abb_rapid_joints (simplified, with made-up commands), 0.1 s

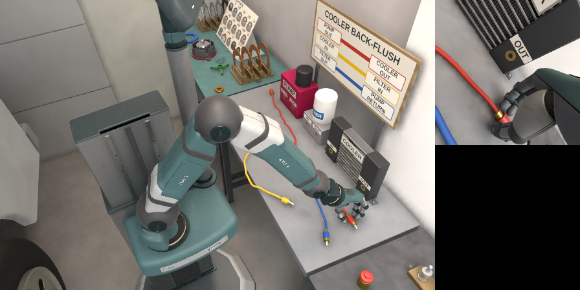R joints -70 27 118 -8 -21, 249 519 782, 25 5 -97, 6 100 7, 23, tips 15 27 125, 21 66 125, 4 65 126. Torso joints 482. Base. Camera 609 -14 1696, -66 25 -71, 44 89 -10
MoveAbsJ [-69.7,27.4,118.0,-8.2,-20.9], v10, fine, tool0;
g_MoveTo 23.3;
Set_thumb [14.8,26.9,124.6];
Set_index [21.1,65.5,125.5];
Set_middle [3.7,65.0,125.5];
Set_torso [482.5];
Set_base [0.0,0.0,0.0];

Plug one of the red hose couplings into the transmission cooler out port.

MoveAbsJ [-69.8,27.6,117.7,-7.7,-20.9], v20, fine, tool0;
g_MoveTo 14.2;
Set_thumb [14.7,32.2,124.6];
Set_index [21.1,60.6,125.4];
Set_middle [3.7,59.5,125.5];
Set_base [0.1,0.0,0.0];
